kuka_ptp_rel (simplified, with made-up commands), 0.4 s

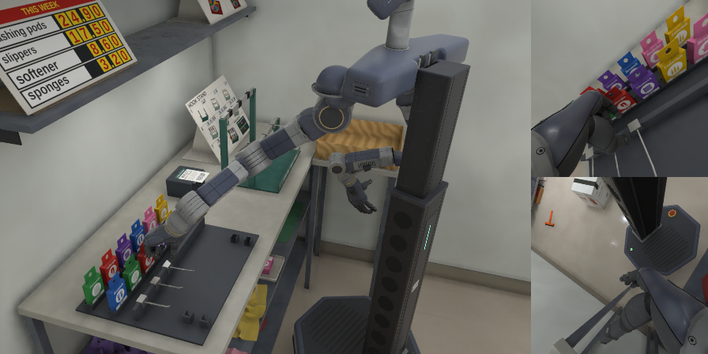R joints -18 -16 -14 90 -15 -109 -73, 147 -228 -22, -10 -90 -43, -49 42 -76, 96, tips 15 -12 123, 21 106 124, 4 106 125, -13 107 122, -28 104 102. L joints 29 51 80 73 -14 -78 -80, 337 635 89, 0 1 -100, -90 -43 0, 17, tips 15 -24 124, 15 -70 125, 6 -43 74, -10 -40 66, -22 -40 59. Torso joints 672. Base. Camera -535 1167 944, 58 -64 -51, -74 -68 1

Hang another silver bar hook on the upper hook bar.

L: PTP_REL {A1 0.06, A2 -0.74, A3 0.26, A4 -1.03, A5 0.67, A6 1.18, A7 -0.24}
L: GRIP(16.9)
